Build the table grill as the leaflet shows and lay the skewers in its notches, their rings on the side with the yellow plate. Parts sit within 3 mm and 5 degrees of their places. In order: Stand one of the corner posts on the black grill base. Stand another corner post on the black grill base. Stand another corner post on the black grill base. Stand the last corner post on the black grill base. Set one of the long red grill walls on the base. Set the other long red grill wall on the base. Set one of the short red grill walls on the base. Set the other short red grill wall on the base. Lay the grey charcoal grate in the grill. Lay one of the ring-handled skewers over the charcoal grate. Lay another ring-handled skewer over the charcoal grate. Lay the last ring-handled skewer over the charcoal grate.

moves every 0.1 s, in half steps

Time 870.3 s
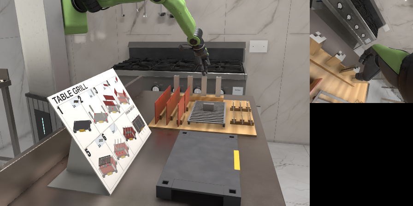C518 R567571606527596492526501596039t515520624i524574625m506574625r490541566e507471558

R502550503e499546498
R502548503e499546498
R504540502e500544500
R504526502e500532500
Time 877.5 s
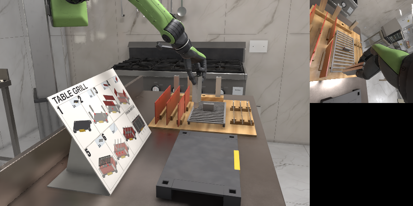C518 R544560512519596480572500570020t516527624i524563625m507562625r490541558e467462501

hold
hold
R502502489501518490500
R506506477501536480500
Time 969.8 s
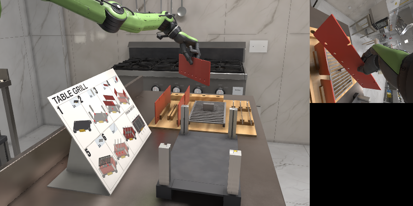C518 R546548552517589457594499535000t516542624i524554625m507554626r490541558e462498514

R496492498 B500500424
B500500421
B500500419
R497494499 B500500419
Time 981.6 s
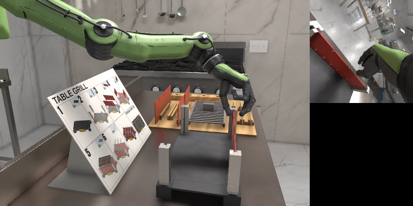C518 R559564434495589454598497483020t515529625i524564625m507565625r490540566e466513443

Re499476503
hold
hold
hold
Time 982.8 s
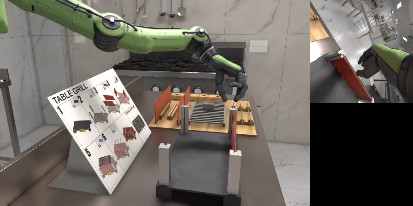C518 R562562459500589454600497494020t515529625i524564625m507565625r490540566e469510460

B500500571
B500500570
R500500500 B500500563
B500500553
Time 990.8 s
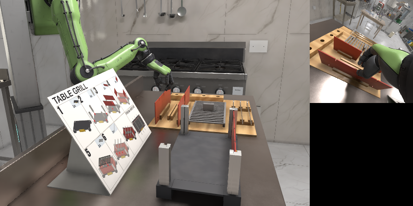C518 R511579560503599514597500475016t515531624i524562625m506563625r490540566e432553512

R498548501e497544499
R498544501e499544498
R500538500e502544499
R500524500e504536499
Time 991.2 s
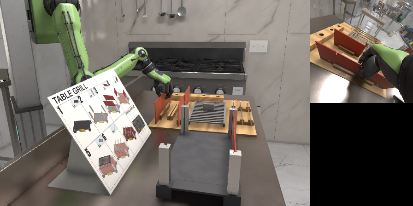C518 R511589560503599514597500475016t515531624i524562625m506563625r490540566e432562512

hold
R501500502
hold
hold
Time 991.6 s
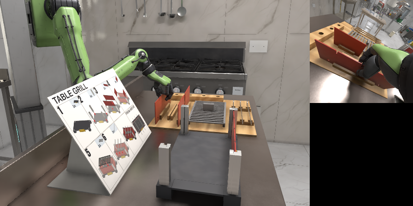C518 R511590560503599513597500475016t515531624i524562625m506563625r490540566e432564512

hold
Rt500504500i500495500m500496500
hold
Ri500495500m500496500
Rt500503500i500495500m500496500
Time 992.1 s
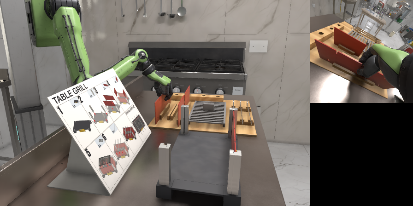C518 R511590560503599513597500475008t515535624i524558625m506559625r490540566e432564512

Ri500495500m500496500
Rt500503501i500495500m500496501
Rt500503501i500496500m500496501
Rt500504500m500495500
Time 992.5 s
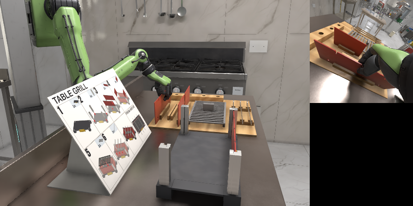C518 R511590560503599513597500475001t515537625i524553626m507554626r490540566e432564512

Rt500505498i499497498m500498498
Rt501515494i498492496m499495496r500500498
Rt503524490i497488495m499491494r500500497
Rt503525488i496487494m499489494r500500497
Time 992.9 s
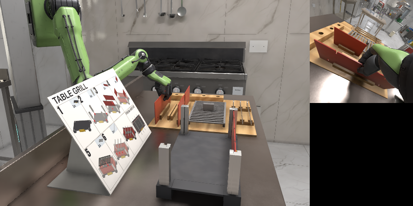C518 R511590560503599513597500475000t515539624i524552625m506552625r490540565e432564512

Rt503524489i496486494r500500497
Rt503524489r500500497
Rr500500497
Rr500500497
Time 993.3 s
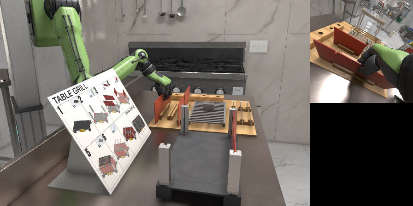C518 R511590559503599513597500474000t516539624i527551625m507551624r490540561e432564512

hold
Rt502526488m498491495r500501497
Rt503525489
Ri494491496
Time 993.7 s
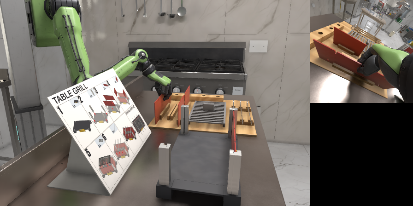C518 R511590559503599513597500474000t516539624i528551625m507551624r490541558e432564512

Rt502525488
hold
Rt501525489
hold
hold
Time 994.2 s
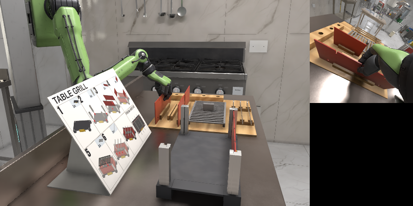C518 R511590560503599513597500475000t516540624i525552626m507552624r490541557e432564512

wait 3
R498496501
R498484501e500486500
R498466501e500468500
R499448503e502456499
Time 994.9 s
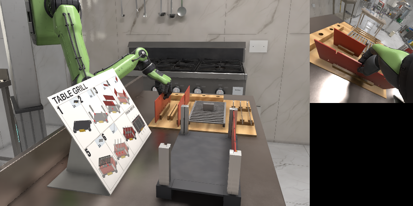C518 R512587560503599513597500475000t515540624i525552626m507552625r490541557e432561512

R498436501e506454501
R498432501e507452500
R498440501e504452499
R498448501e501454502
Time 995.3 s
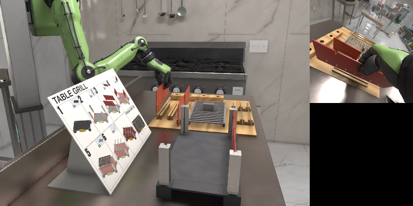C518 R511575560504599513597500474000t515540624i525552625m507553625r490541557e433551512

R498454501e500456500
R498462501e496456501
hold
R498492501
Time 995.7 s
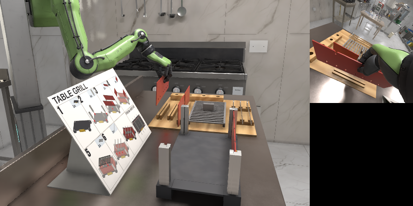C518 R512568560503599513597500475000t515540624i525552626m507553625r490541557e432543512

hold
hold
hold
R498490497501500497500
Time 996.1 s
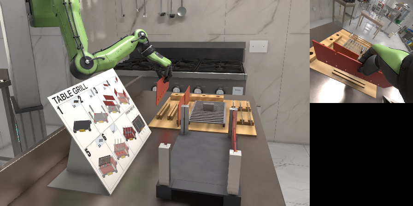C518 R512569560503599513597500475000t515540624i525552626m507553625r490541557e432543512

R500484488500500493500
R501478476500500488500
R505472461500498481500
R511464443500496474500
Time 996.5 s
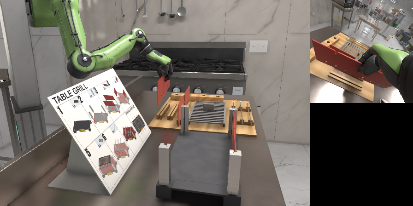C518 R513565555512598513596492475000t515540624i525552626m507553625r490541557e432539503

R515460428500492471500
R521462426500488474500
R526464430500484478500
R536468438500480486500
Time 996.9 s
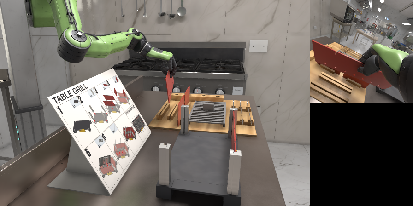C518 R518558539529594515595473482000t515540624i525552625m507553625r490541557e436516476

R544470447499478491500
R557472451497478499500
R567474456498478504500
R579476456497480509500
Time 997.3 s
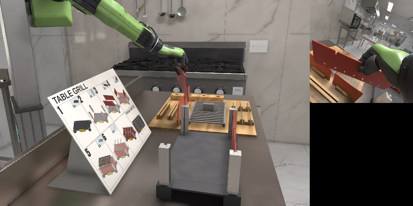C518 R530553529528594519596472498000t515540624i525552625m507553625r490541557e454480468

R588476452495484515500
R589480449495488518500
R583484448494492520500
R567490449493496519500
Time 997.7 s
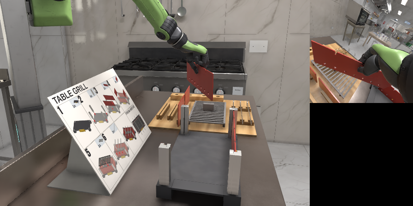C518 R545551519516597519598482508000t515540624i525552625m507553625r490541557e471456481

R549496454492500517500
R529500467493502512500
R516500480495502508500
R508500490
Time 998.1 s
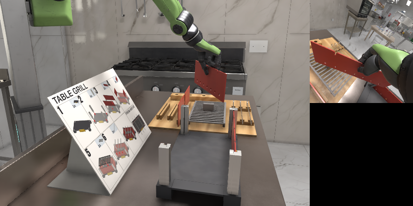C518 R554551510504599514599495509000t515540624i525552626m507553625r490541557e478452489

R503498498498500501500
hold
hold
B500500499
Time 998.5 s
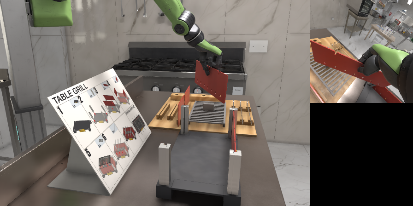C518 R555551510503599514599495509000t515540624i525552625m507553625r490541557e479453490

B500500493
B500500479
R498496497 B500500462
B500500447
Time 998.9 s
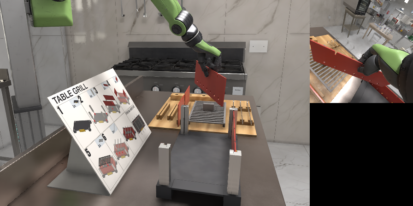C518 R552551501504599513600496504000t515540624i525552625m507553625r490541557e474453485

R497494492 B500500437
R497494495500502500500 B500500430
B500500429
B500500432
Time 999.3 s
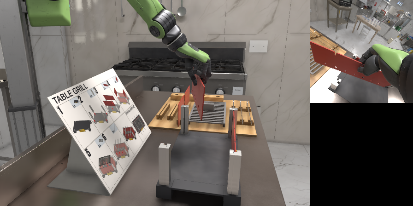C518 R535551466506599512599496483000t515540624i525552625m507553625r490541557e456452467

B500500441
B500500453
R502496503 B500500468
R503496505 B500500485
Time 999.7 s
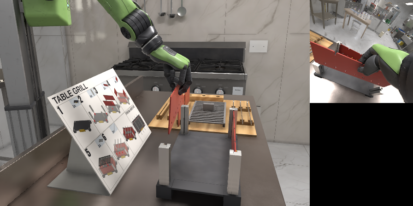C518 R518551444508599511595496469000t515540624i525552625m507553625r490541557e441452456

R505496508
hold
hold
hold
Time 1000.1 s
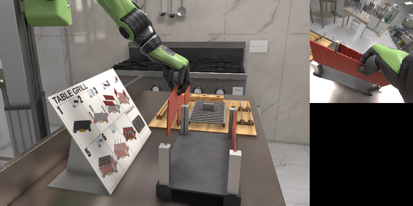C518 R518551444508599511595496469000t515540624i525552625m507553625r490541557e441452456

hold
R496492501499500498500
R497488502499500496500
R499486503500502493500
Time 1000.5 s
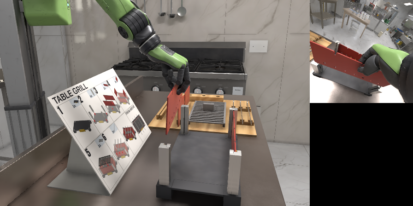C518 R518550444509599511595494469000t515540624i525552625m507553625r490541557e440452455

R500488500499502491500
R500488500497502492500
R499490498498502494500e486510493
R500490500e490508495
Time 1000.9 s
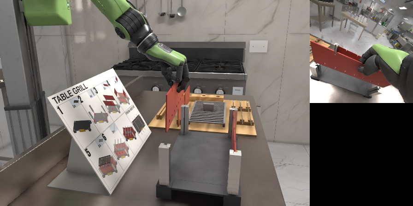C518 R518549444514599509594490467000t515540624i525552625m507553625r490541557e436452453

Re496506498
R499496503500500500500
R499496503
hold
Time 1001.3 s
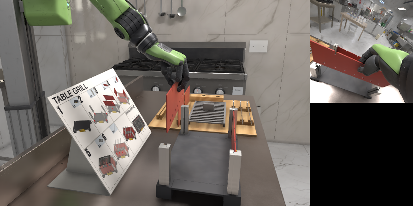C518 R518548444515598509594489467000t515540624i525552625m507553625r490541557e436453453

hold
hold
R499496503499500498500
R501498504497502499500
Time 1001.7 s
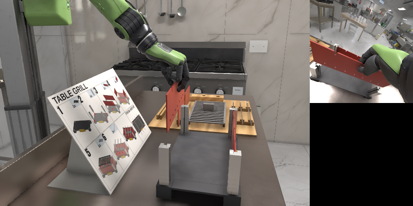C518 R518548444516598509594488467000t515540624i525552625m507553625r490541557e435453453

R501500504496502498500
R501498504497502499500
R499498503e503504501
R498496501499502498500e503504501
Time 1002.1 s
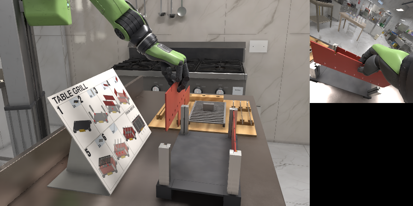C518 R518549444516598507593487466000t515540624i525552625m507553625r490541557e436452453

Re500506500
hold
hold
hold
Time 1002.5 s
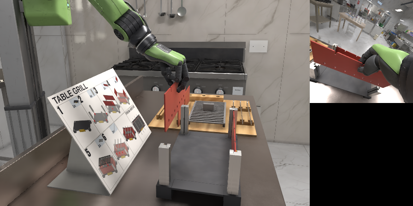C518 R518549444517598507593486465000t515540624i525552625m507553625r490541557e436453453

hold
R501498502
Re500506500
R501500502
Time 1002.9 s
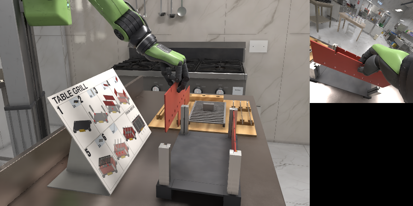C518 R518549444517598507593486466000t515540624i525552625m507553625r490541557e436453453

R499502503e500508500
R499502503e504508502
R499502503e504510502
R500502500e500508500
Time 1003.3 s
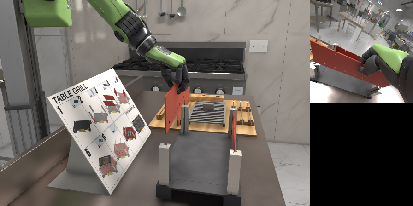C518 R518550444517598507593486466000t515540624i525552625m507553625r490541557e436454453

R500504500e504512502
R500504500e504512502
R499504503e500510500
R499506503e500512500
